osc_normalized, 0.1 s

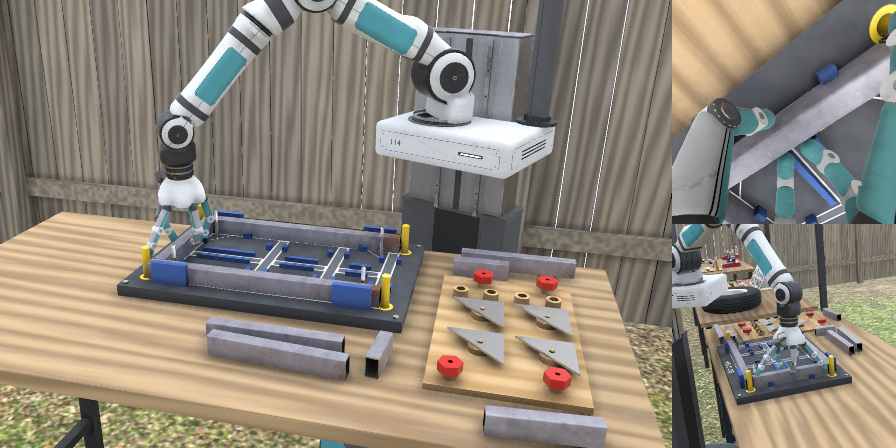R 511 -378 36, -7 -4 -100, -38 92 -1, 36, tips 0 -28 146, 112 -36 129, 14 22 146, -13 21 145, -108 -35 134. Base. Camera 1429 699 597, -76 -55 -35, -59 81 2

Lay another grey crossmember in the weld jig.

[0.002, -0.001, 0.051, 0.000, 0.000, 0.000, 0.48, 0.000, 0.000, 0.000, 0.000, 0.000, 0.000, 0.000, 0.000, 0.000, 0.000, 0.000, 0.000, -0.007, -0.004, -0.001, 0.000, 0.000, 0.000]
